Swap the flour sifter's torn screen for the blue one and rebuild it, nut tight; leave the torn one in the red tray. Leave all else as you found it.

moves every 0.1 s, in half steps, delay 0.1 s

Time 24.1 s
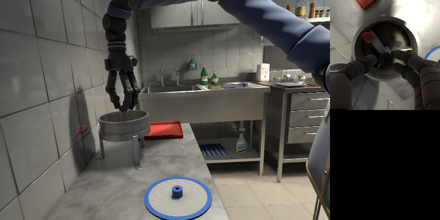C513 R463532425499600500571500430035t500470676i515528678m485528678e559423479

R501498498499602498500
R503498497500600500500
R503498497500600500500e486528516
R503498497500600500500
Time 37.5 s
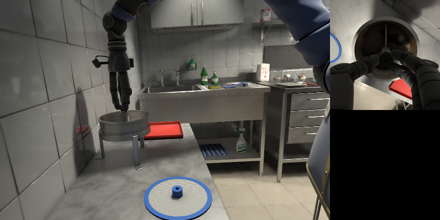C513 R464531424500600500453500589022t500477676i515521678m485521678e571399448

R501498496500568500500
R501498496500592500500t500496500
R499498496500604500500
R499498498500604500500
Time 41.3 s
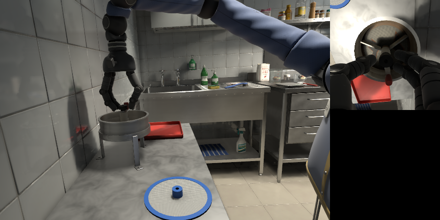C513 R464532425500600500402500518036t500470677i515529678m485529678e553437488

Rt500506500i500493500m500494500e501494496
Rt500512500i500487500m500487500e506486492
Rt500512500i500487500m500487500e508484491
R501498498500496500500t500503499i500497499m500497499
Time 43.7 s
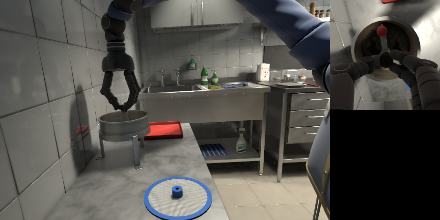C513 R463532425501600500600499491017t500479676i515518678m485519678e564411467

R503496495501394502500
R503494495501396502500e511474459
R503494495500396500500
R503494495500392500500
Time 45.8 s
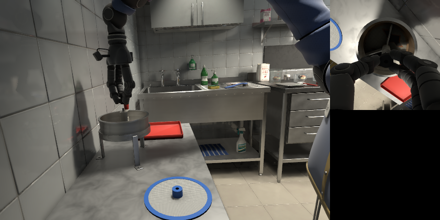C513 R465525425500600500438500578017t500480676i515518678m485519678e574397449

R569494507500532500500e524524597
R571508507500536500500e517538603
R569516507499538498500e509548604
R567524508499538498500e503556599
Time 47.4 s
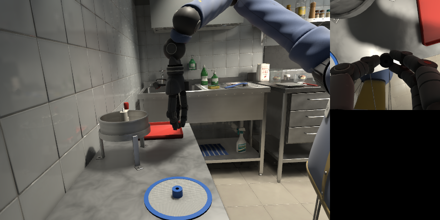C513 R512555432500600500539500592017t500480676i515518678m485519678e583423503

R515570500500528500500e471544521
R508562500500518500500e469540517
R504548499e474532512
R503534497e482524509
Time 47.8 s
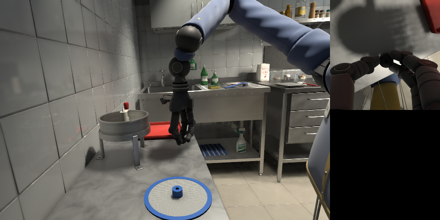C513 R515569432500600500556500583017t500480676i515518678m485519678e577431506

R503522497e490518507
R501510498
hold
hold
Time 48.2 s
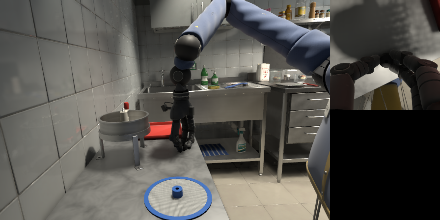C513 R515576433500600500558500582017t500480676i515518678m485519678e574435507

hold
Rt500512495i500492497m500491496
Rt500503499i500498499m500498499
Rt500499500i500501500m500501500
Rt500497500i500502500m500502500
Rt500497500i500503500m500503500
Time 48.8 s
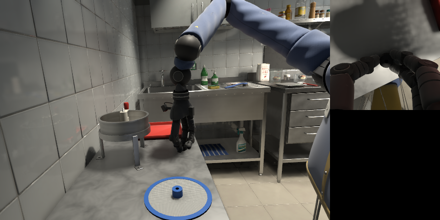C513 R515576432500600500557500582018t500479676i515519678m485520678e574435507

Rt500495500i500506500m500506500
Rt500492500i500510500m500508500
Rt500494500i500507500
hold
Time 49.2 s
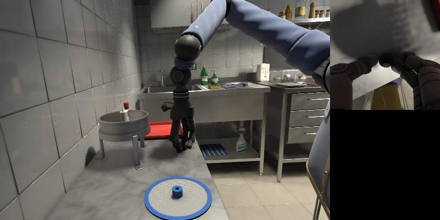C513 R515576432500600500557500582028t500474676i515524678m485525678e574435507

R501492498t500498500i500502500m500502500
R501474498
R501454498
R499436498501504504500
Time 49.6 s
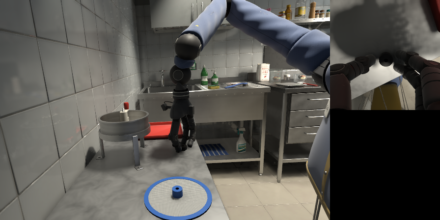C513 R515574433500600500558500582039t500469676i515530678m485530678e575434507

R499428496500508508500e546466501
R496434495500516515500e549468505
R495442495500524521500
R489448497498526523500
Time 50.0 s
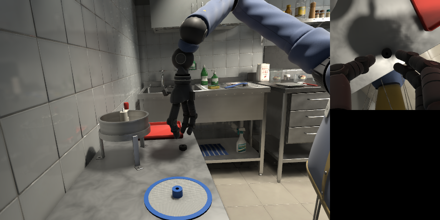C513 R515560432494600500563504578040t500468676i515530678m485530678e585426507

R486452496499526525500
R484452494497526526500
R483454492497526526500e535488507
R479454493494526524500e530488504
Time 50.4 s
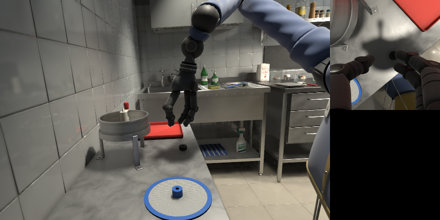C513 R511550432476597502575518564040t500468676i515530678m485530678e594423509

R475454493494526523500e524490504
R469452492490530517500e514492498
R460450493488532510500e504490493
R454452490487532504500e495490489
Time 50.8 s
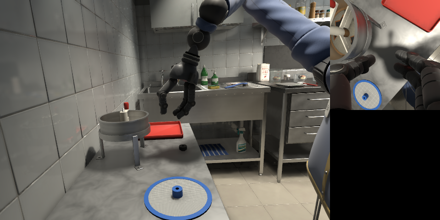C513 R505540431461592504583533546040t500468676i515530678m485530678e598420508

R449454490486532502500
R447458488486534502500
R445462491485534500500
R445468489488530493500
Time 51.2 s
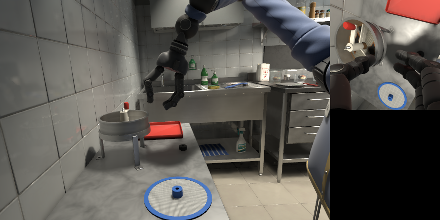C513 R494530429460592504590538520040t500468676i515530678m485530678e596417504

R445474491487528485500e455496467
R447480490490526480500
R450484491491526477500
R452490491491526476500
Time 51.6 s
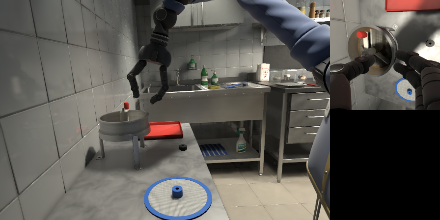C513 R483525428471596503596529496040t500468676i515531678m485530678e586416497

R450494491493526475500
R447500490495526476500
R447504490496524478500
R452514491497518482500e435516448
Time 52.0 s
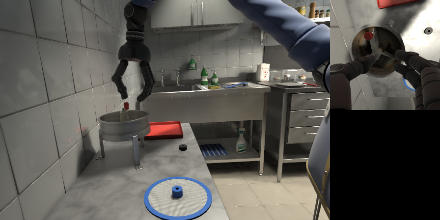C513 R472524426490599501597510476040t500468676i515531678m485530678e571418486

R458524491499512488500
R475542493
R493558496
R502554499
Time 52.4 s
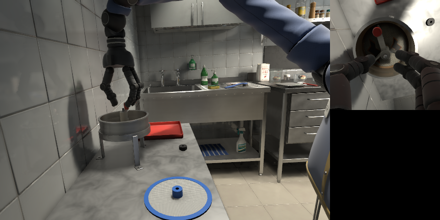C513 R463530425500600499594499467040t500468676i515531678m485530678e560422478

R504544499
R501528496
R501518496
R501506496
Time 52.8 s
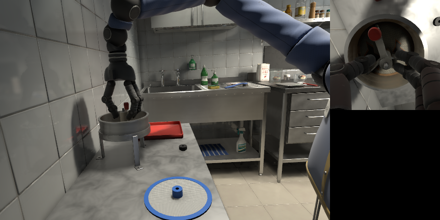C513 R463541425500600500594500467040t500468676i515531678m485530678e556427481

R501500498
hold
hold
Rt500503500i500496500m500496500
Rt500511500i500488500m500488500
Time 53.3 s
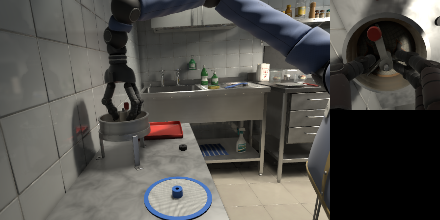C513 R463542425500600500594500467040t500468676i515530678m485530678e556428481

Rt500511500i500488500m500488500
Rt500511500i500488500m500488500
Rt500502499i500498499m500498499
Rt500506498i500495498m500495498
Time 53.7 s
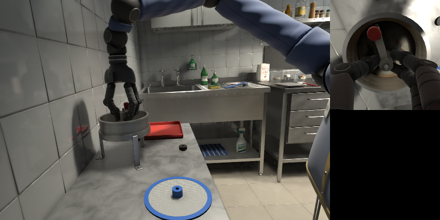C513 R463542425500600500594500467016t500480676i515518678m485518678e556428481

Rt500511496i500492497m500492497
Rt500514495i500490496m500490496
hold
Ri500490497m500490497
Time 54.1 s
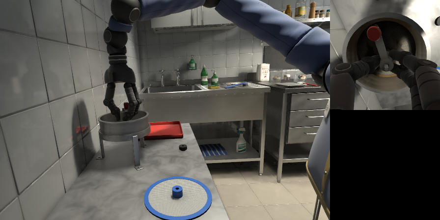C513 R463542425500600500594500467012t500482676i515517677m485517677e556428481

R501494498
R501474498
R503452497e510476485
R503436497
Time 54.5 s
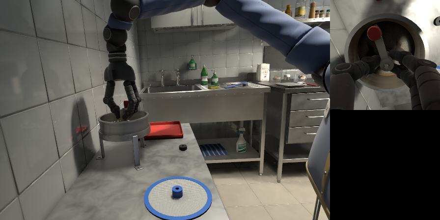C513 R463539425500600499594500467012t500482676i515517678m485516678e556427481

R503432495
R501430498
R505436496
R524450495502496499500
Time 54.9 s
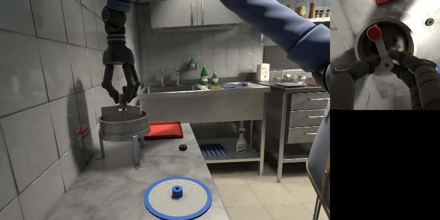C513 R463525425499600499594500467012t500482676i515517678m485516678e561420478

R548466493502490499500
R577474493500482500500e553476524
R599478490500474500500e566474535
R611480489500470500500e570478540
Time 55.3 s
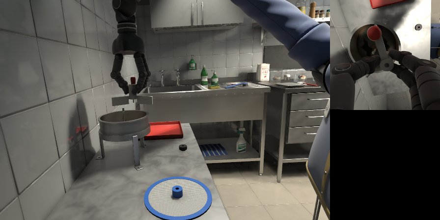C513 R476518424499600500597501476012t500482676i515517678m485516678e570414480

R611486487499468498500e566484542
R607502488499468498500e560494541
R599520489501468498500e549502542
R583546491501470498500e528516540
